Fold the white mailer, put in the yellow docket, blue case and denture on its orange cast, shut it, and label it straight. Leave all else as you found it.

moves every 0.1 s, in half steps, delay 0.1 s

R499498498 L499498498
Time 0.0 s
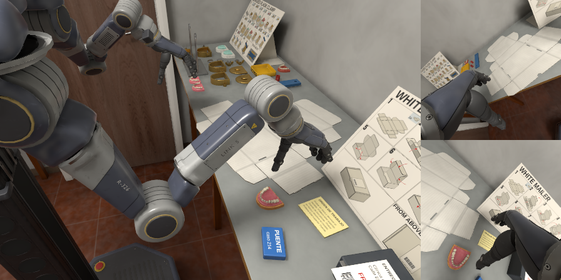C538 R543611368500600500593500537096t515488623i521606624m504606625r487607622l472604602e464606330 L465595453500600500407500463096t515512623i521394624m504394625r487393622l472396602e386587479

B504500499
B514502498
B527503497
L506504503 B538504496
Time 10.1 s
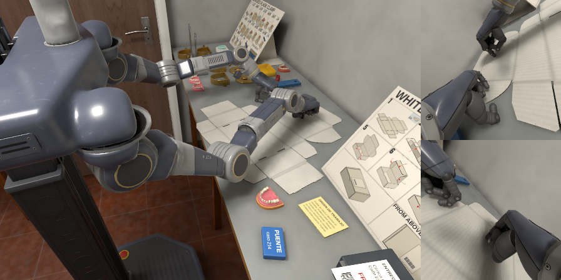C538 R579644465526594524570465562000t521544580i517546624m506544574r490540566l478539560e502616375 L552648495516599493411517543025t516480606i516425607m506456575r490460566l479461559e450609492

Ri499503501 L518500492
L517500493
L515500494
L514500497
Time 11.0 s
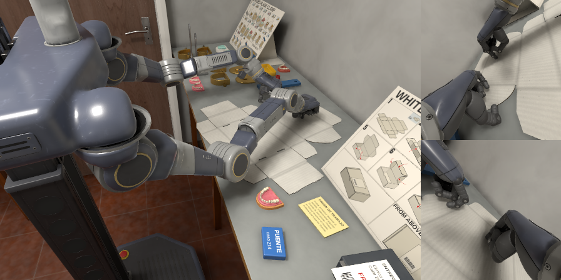C538 R579644465526594524570465562000t521544580i517546624m506544574r490540566l478539560e502616375 L556647493515599493411517543028t518483608i516425607m506456575r490460566l479461559e454607491

L509480495
Ri500503500 L509478492
Ri500502500 L511478491t498495497
Ri499504501 L512478489t498494497
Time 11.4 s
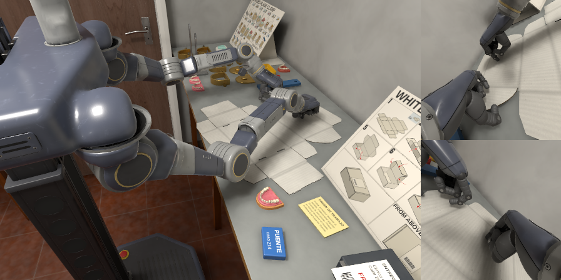C538 R579644465526594524570465562000t521544580i517547624m506544574r490540566l478539560e502616375 L557644493515599493411517543028t518483608i516425607m506456575r490460566l479461559e454606491

Ri499504502 L513478486
Ri500498500 L503488494t498494496
Ri501497499 L488502507t499495497
Ri500498499 L479516516t500499499
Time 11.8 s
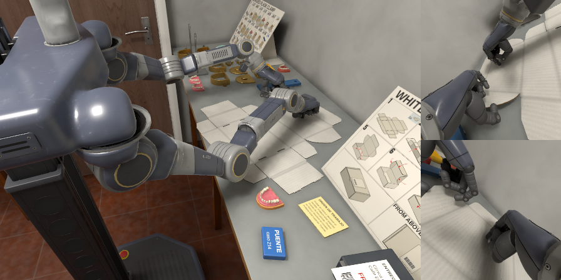C538 R579644465526594524570465562000t521544580i517547624m506544574r490540566l478539560e502616375 L557640491516599493411517543022t516478604i516425607m506456575r490460566l479461559e453606492

Ri500498499 L479522516t501503502
L489528509t501504502e488510502
Ri500497499 L500534504t500503502e499506498
Ri501496499 L506526503
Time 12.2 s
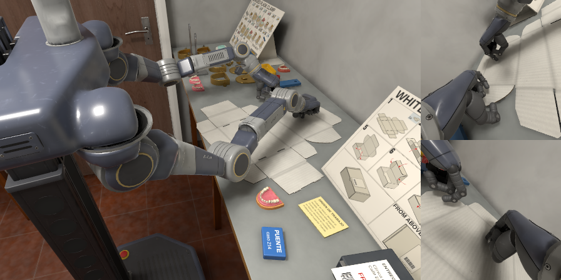C538 R580644465526594524570465562000t521544580i518546623m506544574r490540566l478539560e502616375 L553644494516598493411517543024t517480605i516425607m506456575r490460566l479461559e450608493

Ri501495498 L504512500
Ri501493497
Ri501492496
L501502502
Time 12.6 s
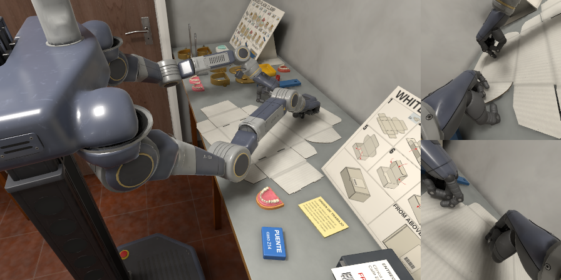C538 R580644465526594524570465562000t521544580i518544623m506544574r490540566l478539560e502616375 L554647494516599493411517543025t517481606i516425607m506456575r490460566l479461559e450609492

Ri502491496
L504500500
Ri502490495 L512500498
L520500495
L525500495
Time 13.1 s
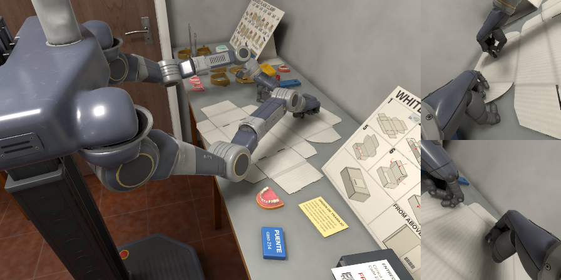C538 R580644465526594524570465562000t521544580i518544623m506544574r490540566l478539560e502616375 L555648494516599493411517543025t517481606i516425607m506456575r490460566l479461559e452608492

L523500496
L516496491
L507492492t500499500i500501500
L504486491503504498500t500496499i501503499m500500498r500500499l500500499
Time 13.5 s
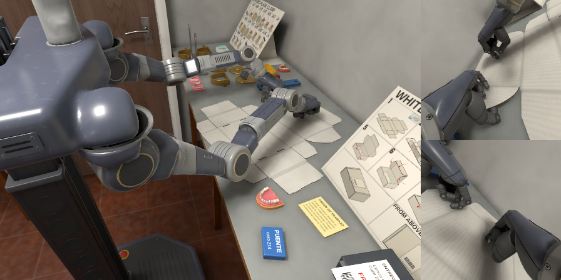C538 R580644465526594524570465562000t521544580i518543623m506544574r490540566l478539560e502616375 L559647493515599493411517543026t517481607i516425607m506456575r490460566l479461559e456606490

L502484492507508496500t500492498i501507498m500500497r500500497l500500498
L501480490510514494500t501487496i502511496m500500497l500500497
L501480490516520491500t501487497i501510497m500500497r500500497
L502480487520526486500t502484495i502511496m500500497r500500497l501499498
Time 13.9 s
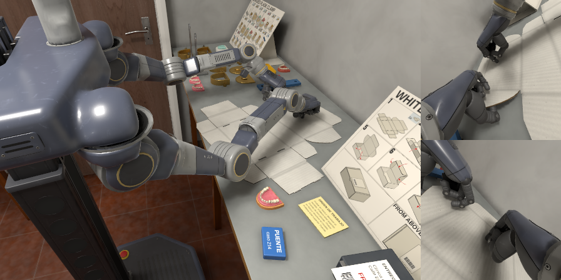C538 R580644465526594524570465562000t521544580i518544623m506544574r490540566l478539560e502616375 L559644492518598496414517549017t516476606i518433605m506456572r490460564l479461557e456606490

L503482485522530483500t501490497i501505499m500500497r500500497l501499498
L503484485521532481500m500500497r500500497l501499498
L501486486520532479500t500498499i499498502m500500497r500500497l500500498
L502488487519528480500t502489495i501507499m500500497l500500498
